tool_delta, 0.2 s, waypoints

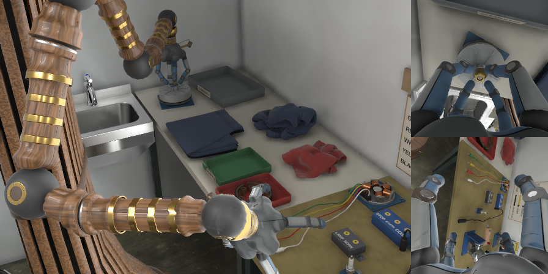R 116 757 884, 40 68 61, 91 -37 -19, 195, tips 0 -110 179, 109 0 179, 0 109 179, -109 0 179. L -192 862 2080, 1 100 0, 100 -1 -9, 41, tips 0 30 178, 31 0 179, 0 -30 179, -31 0 179. Base. Camera 962, -3 49 87, 100 5 0

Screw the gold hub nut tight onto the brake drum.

R500500500 L500500501500500451501i500500500m500500500r500500500 B500500500
